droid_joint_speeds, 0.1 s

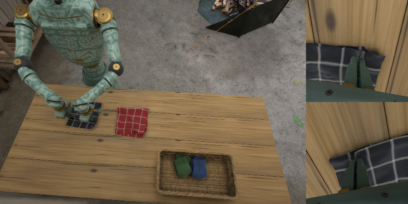R joints 79 0 -93 52 104 -92 -3, 548 -9 822, -1 -1 -100, -99 10 1, 2. L joints 70 20 -75 64 97 -101 -29, 566 150 823, -1 0 -100, 98 -21 -1, 3. Torso joints 328. Base. Camera 1000 564 1900, -48 -1 -88, -5 100 1

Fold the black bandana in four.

[-0.08, -0.07, 0.02, -0.23, -0.07, 0.09, -0.18, 0.99, -0.06, -0.08, 0.04, -0.20, -0.11, 0.17, -0.24, 0.96, 0.000, 0.000, 0.000, 0.00]
